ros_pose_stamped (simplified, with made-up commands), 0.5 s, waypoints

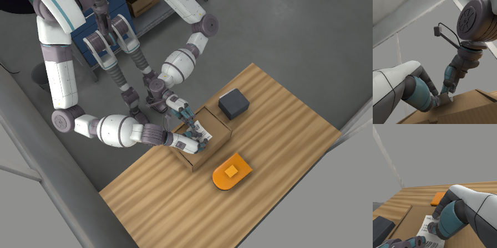R 755 -68 122, 2 71 -70, 100 0 3, 5, tips 25 40 153, 24 76 155, 9 54 93. L 677 -60 142, 86 -6 -51, -51 -19 -84, 0, tips 21 -46 154, 25 -69 154, 9 -55 81. Base. Camera 1055 -359 1287, -32 23 -92, 68 73 -5
right_pose: {position: {x: 0.7545, y: -0.0678, z: 0.1220}, orientation: {x: -0.649, y: -0.657, z: -0.282, w: 0.262}}
right_gripper: {position: 0.0049}
right_thumb: {thumb_x: 0.0248, thumb_y: 0.0401, thumb_z: 0.1530}
right_index: {index_x: 0.0235, index_y: 0.0764, index_z: 0.1552}
right_middle: {middle_x: 0.0086, middle_y: 0.0543, middle_z: 0.0927}
left_pose: {position: {x: 0.6765, y: -0.0600, z: 0.1416}, orientation: {x: -0.660, y: 0.565, z: -0.397, w: 0.296}}
left_gripper: {position: 0.0000}
left_thumb: {thumb_x: 0.0207, thumb_y: -0.0463, thumb_z: 0.1535}
left_index: {index_x: 0.0248, index_y: -0.0690, index_z: 0.1539}
left_middle: {middle_x: 0.0090, middle_y: -0.0549, middle_z: 0.0812}
base: {forward: 0.0000, left: 0.0000, turn_left: 0.000}

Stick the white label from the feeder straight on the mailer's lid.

right_pose: {position: {x: 0.7539, y: -0.0669, z: 0.1145}, orientation: {x: -0.649, y: -0.657, z: -0.281, w: 0.261}}
right_gripper: {position: 0.0059}
right_thumb: {thumb_x: 0.0174, thumb_y: 0.0391, thumb_z: 0.1536}
right_index: {index_x: 0.0234, index_y: 0.0767, index_z: 0.1552}
right_middle: {middle_x: 0.0091, middle_y: 0.0542, middle_z: 0.0929}
left_pose: {position: {x: 0.6764, y: -0.0599, z: 0.1443}, orientation: {x: -0.660, y: 0.565, z: -0.398, w: 0.295}}
left_gripper: {position: 0.0072}
left_thumb: {thumb_x: 0.0214, thumb_y: -0.0373, thumb_z: 0.1525}
left_index: {index_x: 0.0236, index_y: -0.0759, index_z: 0.1551}
left_middle: {middle_x: 0.0090, middle_y: -0.0530, middle_z: 0.0886}
base: {forward: 0.0000, left: 0.0002, turn_left: 0.000}
